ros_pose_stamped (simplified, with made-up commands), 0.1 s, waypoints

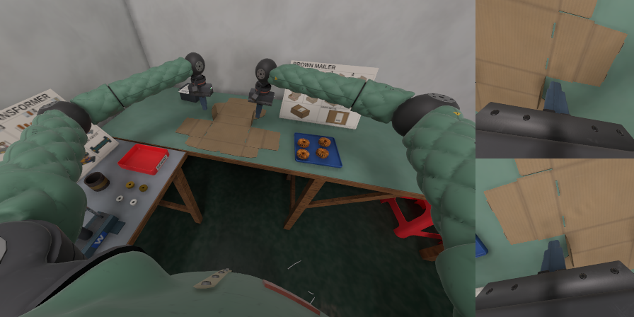R 845 75 98, 1 7 -100, 3 100 7, 0. L 855 362 97, 0 -6 -100, 4 100 -6, 0. Base. Camera 142 21 551, 65 15 -75, 22 -98 0
right_pose: {position: {x: 0.8450, y: 0.0748, z: 0.0982}, orientation: {x: 0.017, y: 0.999, z: 0.034, w: 0.004}}
right_gripper: {position: 0.0000}
left_pose: {position: {x: 0.8555, y: 0.3624, z: 0.0972}, orientation: {x: -0.018, y: -0.999, z: 0.031, w: 0.000}}
left_gripper: {position: 0.0000}
base: {forward: 0.0000, left: 0.0000, turn_left: 0.000}

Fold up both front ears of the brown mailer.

right_pose: {position: {x: 0.7696, y: 0.0426, z: 0.0867}, orientation: {x: 0.017, y: 0.998, z: 0.053, w: -0.001}}
right_gripper: {position: 0.0002}
left_pose: {position: {x: 0.7824, y: 0.3996, z: 0.0871}, orientation: {x: -0.018, y: -0.998, z: 0.054, w: 0.000}}
base: {forward: 0.0003, left: 0.0000, turn_left: 0.000}
